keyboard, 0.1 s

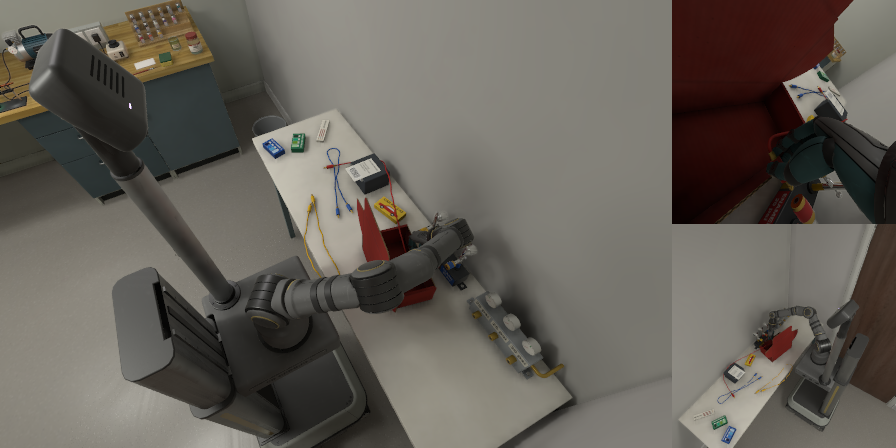R 200 936 543, 5 100 -8, -60 10 80, 7, tips 15 29 105, 20 49 106, 5 48 105. Base. Camera 1042, -5 82 58, 100 6 0

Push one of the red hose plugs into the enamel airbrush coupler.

> d2 f1 q1 x7
